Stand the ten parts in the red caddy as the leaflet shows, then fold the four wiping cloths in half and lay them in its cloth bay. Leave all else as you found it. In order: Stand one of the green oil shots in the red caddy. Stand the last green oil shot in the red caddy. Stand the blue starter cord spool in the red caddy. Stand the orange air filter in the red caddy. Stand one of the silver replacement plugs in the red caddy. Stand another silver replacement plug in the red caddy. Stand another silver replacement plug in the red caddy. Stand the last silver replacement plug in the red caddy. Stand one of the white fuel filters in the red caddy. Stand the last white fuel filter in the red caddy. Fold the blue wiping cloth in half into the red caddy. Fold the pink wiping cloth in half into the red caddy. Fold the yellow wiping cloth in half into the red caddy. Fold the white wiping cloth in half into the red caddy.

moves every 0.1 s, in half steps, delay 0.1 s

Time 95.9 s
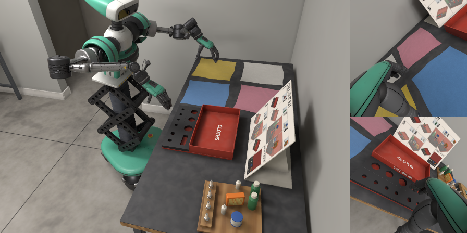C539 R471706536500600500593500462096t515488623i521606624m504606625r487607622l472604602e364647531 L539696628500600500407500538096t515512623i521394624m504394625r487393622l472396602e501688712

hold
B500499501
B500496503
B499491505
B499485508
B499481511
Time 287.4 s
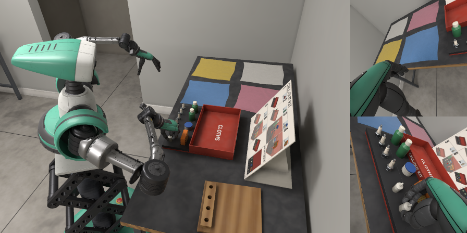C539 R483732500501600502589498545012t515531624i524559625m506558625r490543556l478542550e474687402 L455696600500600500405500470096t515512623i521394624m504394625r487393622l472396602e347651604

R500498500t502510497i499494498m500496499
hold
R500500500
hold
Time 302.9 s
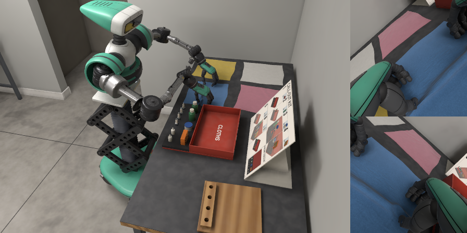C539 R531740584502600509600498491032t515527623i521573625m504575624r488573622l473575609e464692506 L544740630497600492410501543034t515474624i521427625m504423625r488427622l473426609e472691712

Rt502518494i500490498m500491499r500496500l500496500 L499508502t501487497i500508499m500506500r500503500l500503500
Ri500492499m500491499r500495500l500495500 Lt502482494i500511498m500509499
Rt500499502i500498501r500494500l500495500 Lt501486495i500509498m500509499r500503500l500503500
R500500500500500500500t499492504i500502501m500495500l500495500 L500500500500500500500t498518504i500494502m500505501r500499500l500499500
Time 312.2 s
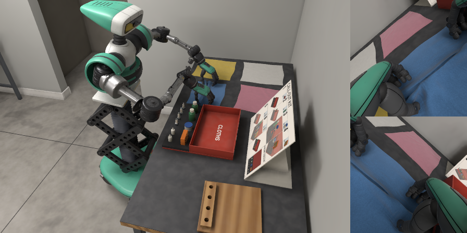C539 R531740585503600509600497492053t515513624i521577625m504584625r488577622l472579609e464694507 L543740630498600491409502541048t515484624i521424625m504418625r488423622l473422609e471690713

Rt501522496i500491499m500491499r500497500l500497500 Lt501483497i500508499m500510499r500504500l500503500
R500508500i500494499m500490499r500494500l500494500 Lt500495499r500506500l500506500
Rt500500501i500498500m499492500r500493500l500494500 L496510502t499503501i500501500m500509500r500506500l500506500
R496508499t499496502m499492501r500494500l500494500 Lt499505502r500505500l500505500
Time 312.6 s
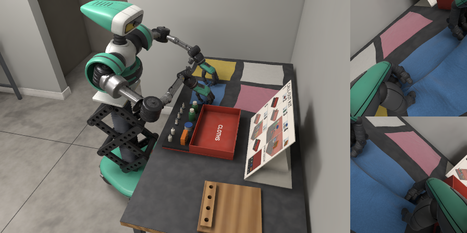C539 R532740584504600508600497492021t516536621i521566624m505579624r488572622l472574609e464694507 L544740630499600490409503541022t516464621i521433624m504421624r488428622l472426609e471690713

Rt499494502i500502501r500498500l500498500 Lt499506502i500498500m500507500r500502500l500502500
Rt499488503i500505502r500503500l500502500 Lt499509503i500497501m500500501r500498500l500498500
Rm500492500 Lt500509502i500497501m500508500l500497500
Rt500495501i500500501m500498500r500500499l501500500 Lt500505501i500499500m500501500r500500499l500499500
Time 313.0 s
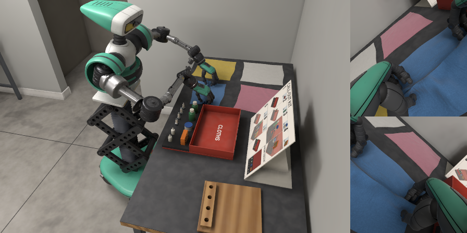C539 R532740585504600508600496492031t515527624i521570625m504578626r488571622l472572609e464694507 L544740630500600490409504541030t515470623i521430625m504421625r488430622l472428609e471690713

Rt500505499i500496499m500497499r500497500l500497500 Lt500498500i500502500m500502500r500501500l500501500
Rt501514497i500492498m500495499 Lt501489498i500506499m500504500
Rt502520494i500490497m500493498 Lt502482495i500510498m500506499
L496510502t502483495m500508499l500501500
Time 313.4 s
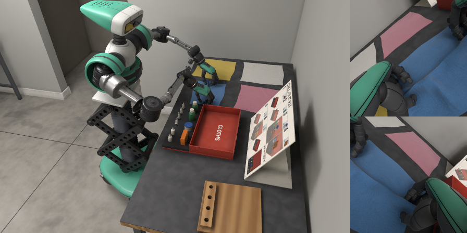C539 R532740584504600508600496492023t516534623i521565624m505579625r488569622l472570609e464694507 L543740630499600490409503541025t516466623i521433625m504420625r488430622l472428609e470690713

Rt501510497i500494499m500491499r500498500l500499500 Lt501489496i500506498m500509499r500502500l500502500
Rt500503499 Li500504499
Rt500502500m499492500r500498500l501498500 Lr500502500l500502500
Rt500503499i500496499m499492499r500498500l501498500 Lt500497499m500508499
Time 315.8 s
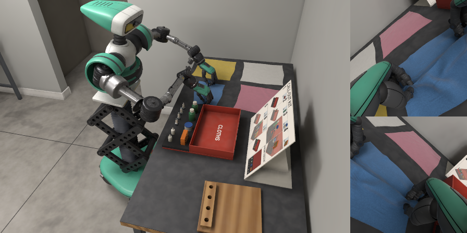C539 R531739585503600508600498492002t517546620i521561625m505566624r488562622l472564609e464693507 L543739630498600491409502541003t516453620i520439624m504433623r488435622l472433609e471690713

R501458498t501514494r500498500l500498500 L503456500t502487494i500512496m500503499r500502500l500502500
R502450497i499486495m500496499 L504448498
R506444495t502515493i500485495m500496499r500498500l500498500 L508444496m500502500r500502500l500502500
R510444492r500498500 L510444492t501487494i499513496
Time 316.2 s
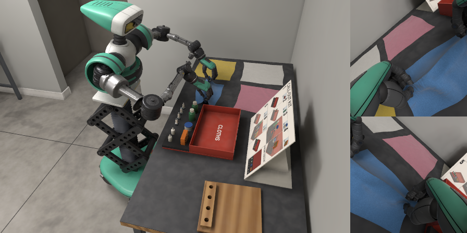C539 R532729584503600508600498492001t517547620i521561625m504563624r488560622l472562609e465690506 L544729630498600491409502541001t517453620i521439624m504435623r488437622l472435609e472688713

R514446490m500496499e508470499 L514446490m500502500
R515446489500502503500t501516493l500499500e508468499 L518448488502502501500t501486494i499514496r500501500l500501500
R516444487t501516492i499484494m500496499 L518446488m500503499l500502500
R516446487r500499500 L519446487t502485493i500515495r500502500
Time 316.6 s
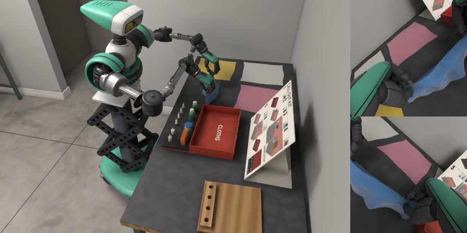C539 R535717581502600509600499491000t517547621i522561626m504563624r488558622l472560609e467684506 L547718627497600492409501542000t516453620i520439625m504436624r488439622l472437609e477690709

R516446487t501516492l500499500 L521448488
R516448487 L521448488t502484492m500503499l500501500
R518446485500502500500i498483494 L521446488500502500500
R518448485t501517492 L519446487
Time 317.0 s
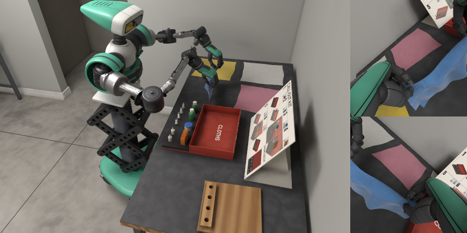C539 R539706579502600508600499491000t517547621i522561626m504563624r488558622l472559609e468679506 L552706625497600492410501543000t517452620i522439625m504436623r488440622l472438609e484691703

R516448487 L519448487i499516494r500501500
R515450489m500496499r500499500e507470505 L518452488502500501500m501503499
R514456490500502500500l501499500 L516458491
R511466491i500482493m500495498 L513466492
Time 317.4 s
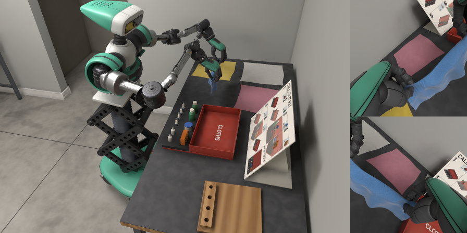C539 R543695576502600508599499489000t517547621i520561626m504562624r488557622l472559609e469673507 L556695622496600492410500543000t517452621i522439625m504436623r488441622l472439609e491689697

R506478495 L509478494
R503486495 L505486496
R501492498t501518491
hold
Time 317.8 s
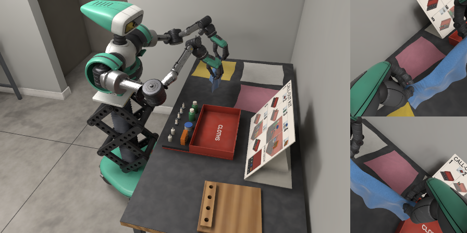C539 R543692575502600508599499489000t517547621i522561626m504562624r488557622l473558609e470672508 L557692621496600492410500543000t517452621i522439625m504436624r488441622l472439609e493688694

R500500500
hold
hold
hold
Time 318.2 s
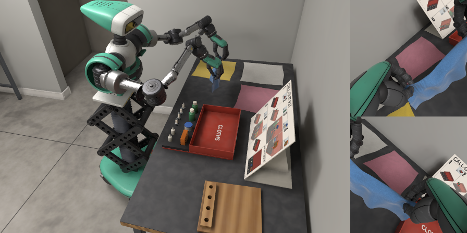C539 R543692575502600508599499489000t517547621i522561626m504562624r488557622l473558609e470672508 L557693621496600492410500543000t517452621i522439625m504436624r488441622l472439609e493688694

hold
hold
hold
hold
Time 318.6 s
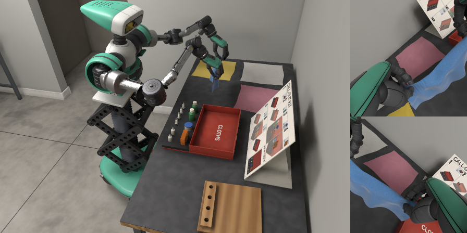C539 R543692575502600508599499489000t517547621i522561626m504562624r488557622l473558609e470672508 L557693621496600492410500543000t517452621i522439625m504436624r488441622l472439609e493688694

hold
hold
hold
hold
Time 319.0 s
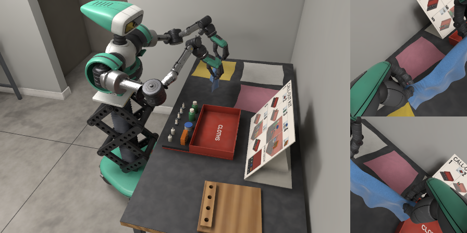C539 R543692575502600508599499489000t517547621i522561626m504562624r488557622l473558609e470672508 L557693621496600492410500543000t517452621i522439625m504436624r488441622l472439609e493688694

hold
R497498493 L497498493
R496498485 L496498485
R492498470 L491498471
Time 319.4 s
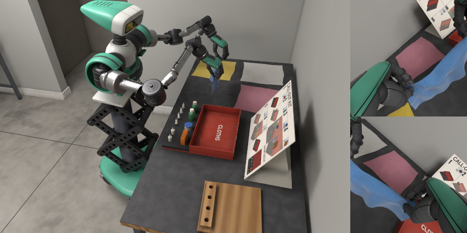C539 R543692574502600508599499489000t517547621i522561626m504562624r488557622l473558609e469672507 L556693620496600492410500543000t517452621i522439625m504436624r488441622l472439609e494688694

R488498458 L488498458
R485498441 L485496441
R482496429 L482496429
R479496422e455502446 L478496423
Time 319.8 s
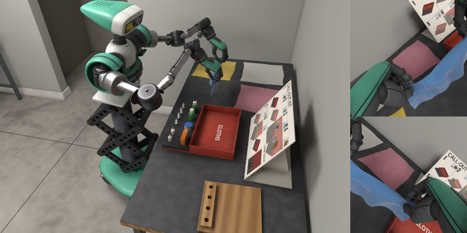C539 R540692562502600508599499489000t517547621i522561626m504562624r488557622l473558609e463673499 L554692608496600492410500543000t517452621i522439625m504436624r488441622l472439609e498689686

R479496422e452500450 L477496421498502499500
R479496422e450502453 L479496422
R479496422e449504454 L479496422
R479498422e448504459 L479496422e523492443
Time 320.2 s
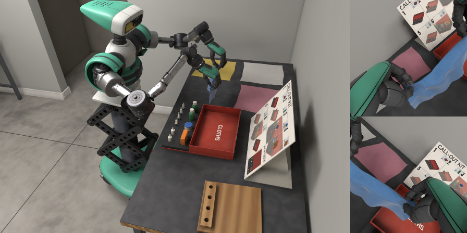C539 R536691545502600508599499489000t517547621i522561626m504562624r488557622l473558609e452674488 L549691592497600492410501544000t517452621i522439625m504436624r488441622l472439609e503689674

R479498422e446502462 L479496422
R479494422 L479494422
R477496421 L477496421
R479498422 L479498422
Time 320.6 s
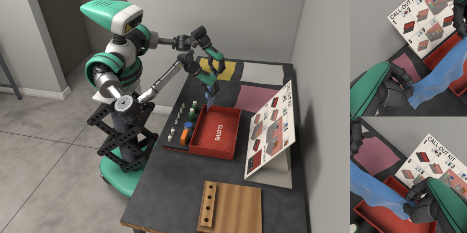C539 R531691529502600508599499489000t517547621i522561626m504562624r488557622l473558609e441674481 L544691575496600492410500544000t517452621i522439625m504436624r488441622l472439609e507686661

R480496420 L479496422
R480496420502500501500 L479496422498500499500
R479496422 L479496422
R479498422 L478498423e502480441
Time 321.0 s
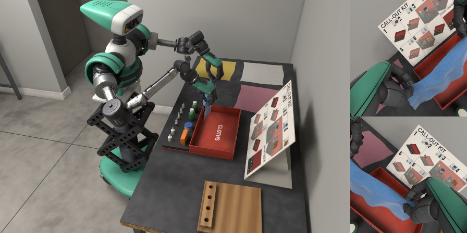C539 R527690512502600509599499489000t517547621i522561626m504562624r488557622l473558609e430674476 L540690558497600492410501544000t517452621i522439625m504436624r488441622l472439609e507684647

R481506423e450494484 L477506425e503468451
R484524435 L481524436e498482462
R487542449500500497500 L488542450
R491552474 L492552473
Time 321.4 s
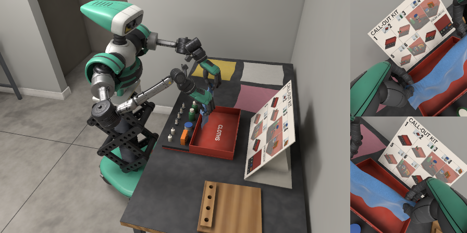C539 R523695498502600509599499489000t517547621i522561626m504562624r488557622l473558609e420674474 L536695544497600492410501544000t517452621i522439625m504436624r488441622l472439609e507681638

R497548490 L497548490
R500534500 L500534500
R499522502 L499522502
R500510500 L499510502
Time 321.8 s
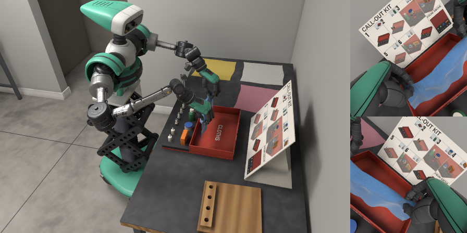C539 R523703497502600508599498489000t517547621i522561626m504562624r488557622l473558609e417675473 L536703543497600491410501544000t517452621i522439625m504436624r488441622l472439609e506685638

hold
hold
R499498502
hold
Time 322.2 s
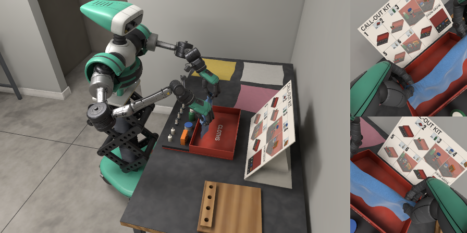C539 R523703496502600508599498489000t517547621i522561626m504562624r488557622l473558609e417675473 L536703543497600491410501544000t517452621i522439625m504436624r488441622l472439609e506685638

hold
hold
R500498500
hold
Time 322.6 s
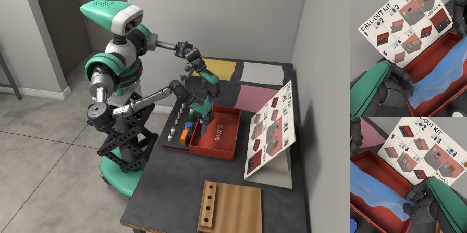C539 R523703496502600508599498489000t517547621i522561626m504562624r488557622l473558609e417675473 L536703543497600491410501544000t517452621i522439625m504436624r488441622l472439609e506685638

hold
R500502500 L500502500
R500508500 L500506500
R498516499 L501516498
R498522499 L501524498501500498500
R502530497 L502532497
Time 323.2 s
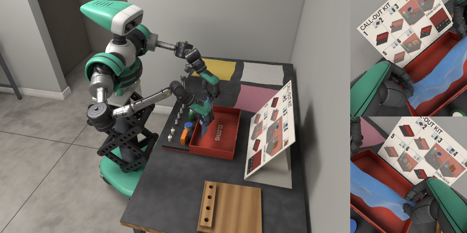C539 R523706496502600508599499489000t517547621i522561626m504562624r488557622l473558609e417676473 L536706543497600491410501544000t517452621i522439625m504436624r488441622l472439609e506687638

R505538496 L505536493
R511540495 L512538494
R519538494 L517538493
R525536493 L525536493
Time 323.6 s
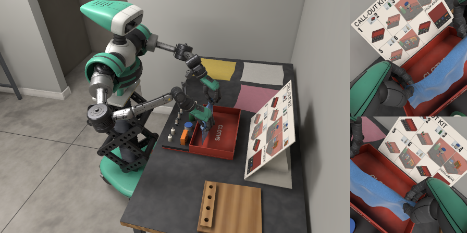C539 R524713495502600508599498490000t517547621i522561626m504562624r488557622l473558609e418678474 L538713541498600492410501544000t517452621i522439625m504436624r488441622l472439609e505690638

R527534492 L529532493498500499500
R530532492 L530532492
R530532492 L530532492
R530530492 L530530492e499500492
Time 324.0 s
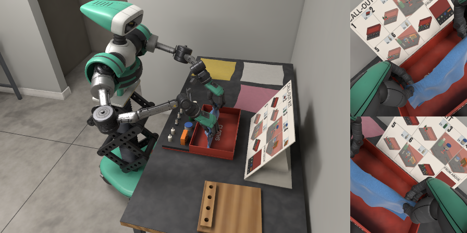C539 R531721494502600509599499490000t517547621i522561626m504562624r488557622l473558609e423682475 L544721540498600492410502544000t517452621i522439625m504436624r488441622l472439609e504692636

R530530492 L530530492
R530532492 L530530492
R530532492 L530530492
R530530492 L529530491
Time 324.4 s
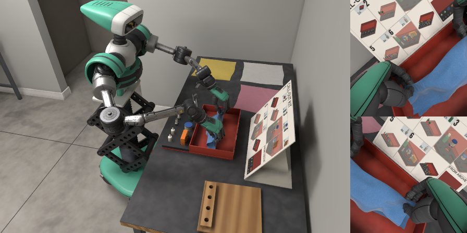C539 R537728492502600509599499489000t517547621i522561626m504562624r488557622l473558609e429685477 L551728538498600492410502544000t517452621i522439625m504436624r488441622l472439609e503692633

R527528492 L527528492
R522524493 L523524494
R518518495 L518518495
R512512496 L512512496
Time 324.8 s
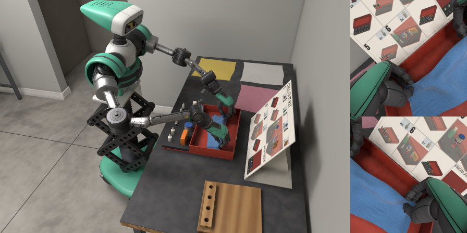C539 R543733490502600509599499489000t517547621i522561626m504562624r488557622l473558609e433687480 L556733536498600492410502544000t517452621i522439625m504436624r488441622l472439609e502693630

R507506500 L507506497
R503502500
hold
hold
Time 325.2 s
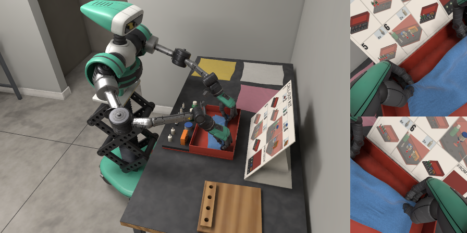C539 R544735490502600508599498489000t517547621i522561626m504562624r488557622l473558609e434688480 L557735536498600491410502544000t517452621i522439625m504436624r488441622l472439609e501693629

hold
Rt500514494i498485495m500497499r500501500l499502500 Lt500488494i498513495m500502499r500498500l500499500
Rt499497500i499497498m500504500r500509500l499509501 Lt499505501i498502499m500496501r499492500l500492501
Rt498477503i499511499m500512501r500513500l499513501 Lt498524504i499489500m500489502r500486500l500486500
Rt498471503i500515499m500514501r500516500l500517500 Lt498530504i500484500m500488502r500484500l500487500
Rt499473503i500517501r500513500l500513499 Lt499527503l501490499
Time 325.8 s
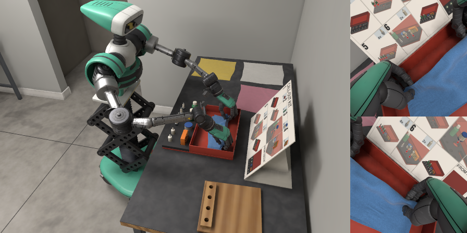C539 R544735490503600508599498489026t516530624i521569625m504572625r488569622l472571610e434688480 L558735536498600491410502544027t515471624i521430625m504427625r488428622l472426610e501693629

Rt499487500i500508500l501508499 Lt500513500
Rt500496500i500502500 L500500500l500497500
hold
Ll500499500
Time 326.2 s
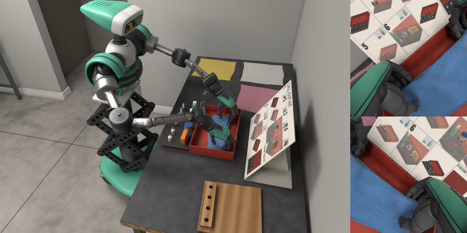C539 R544735490503600508599498489045t515517624i521577625m504577625r488577622l473579609e434688480 L558735536498600491410502544045t515483624i521423625m504424626r488423622l473421609e501693629

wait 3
R500492500 L502492501
R503484500 L503484500
R506470499 L504470501
R507456500500498500500e508480499 L506456502
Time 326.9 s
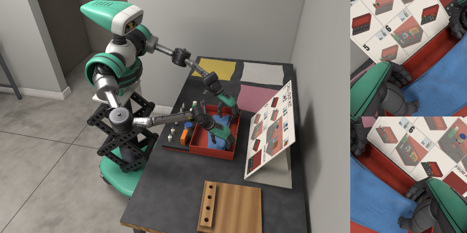C539 R545732490502600508599498489045t515517624i521577625m504577625r488577622l473579609e435687480 L558732536498600491410502544045t515483624i521423625m504424626r488423622l473421609e502692629

R506438502 L507438505
R504426508 L503426510
R502422521 L502422521e516466516
R503424534t500497500i500502500m500502500r500503500l500503500 L503426534t500503500i500497500m500497499r500497500l500497500
